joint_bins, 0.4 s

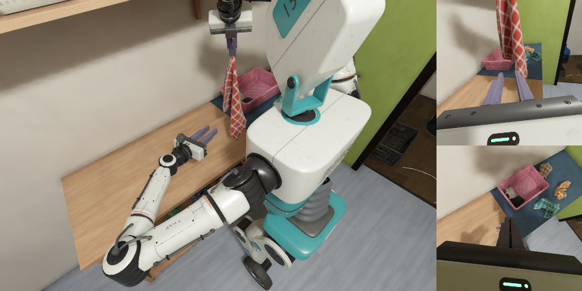R joints 156 5 -114 74 -54 106 99, 429 -93 450, 35 -36 -86, -72 -70 0, 2. L joints 56 79 -72 129 154 -24 -83, 393 85 188, 27 -94 -21, -96 -28 0, 30. Torso joints 301. Base. Camera -118 419 773, 54 -38 -75, -66 -75 -9

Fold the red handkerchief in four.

128 128 128 128 128 128 128 0 159 89 108 118 83 150 182 60 128 128 128 128
